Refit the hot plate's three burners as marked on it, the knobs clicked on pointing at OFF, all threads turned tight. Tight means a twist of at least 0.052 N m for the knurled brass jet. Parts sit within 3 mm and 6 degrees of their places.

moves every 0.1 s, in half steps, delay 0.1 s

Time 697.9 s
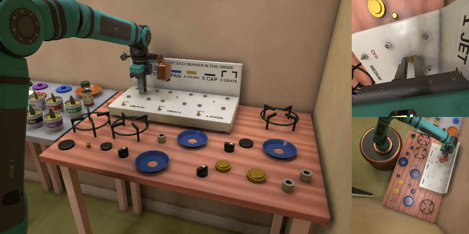C529 R460619515500600500531500595017

hold
R500498498
hold
R500498498500500500483
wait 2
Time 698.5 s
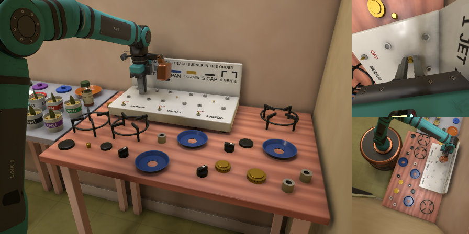C529 R460619516500600500531500595012

hold
R500496498500512500500
R500496498500530500500
R500496498500548500500
R500496498500560500500
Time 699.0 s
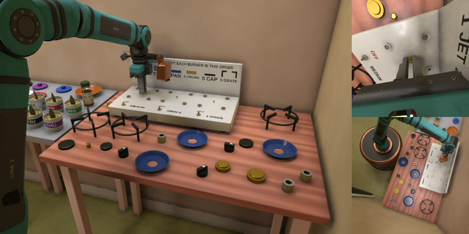C529 R460619516500600500535500594012

R500496498500554500500
R500496498500538500500
hold
hold
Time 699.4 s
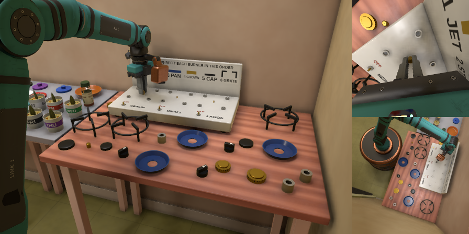C529 R460619516500600500559500580012

hold
hold
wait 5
R500496498500500500514
hold
